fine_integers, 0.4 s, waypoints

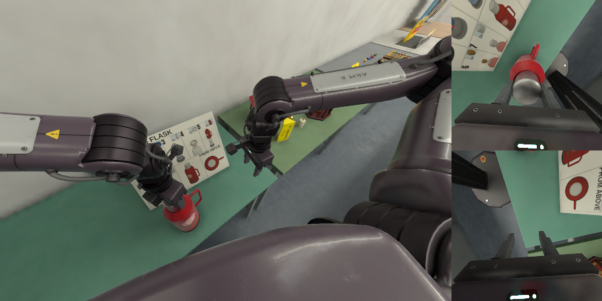R 371 -202 212, 0 0 -100, 99 17 0, 51. L 328 78 229, -1 0 -100, -72 -70 0, 54. Base. Head -18 52. Camera 127 -24 679, 58 -19 -79, -31 -95 0
37145,-20151,21231,-20185,-24014,-32,5136,32824,7792,22916,-28928,12209,102,5404,0,0,0,-3126,9081

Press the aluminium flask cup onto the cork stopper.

37111,-20146,21216,-20186,-24019,-29,5163,32695,7793,22767,-27581,14982,136,4433,3,7,2,-3102,9079
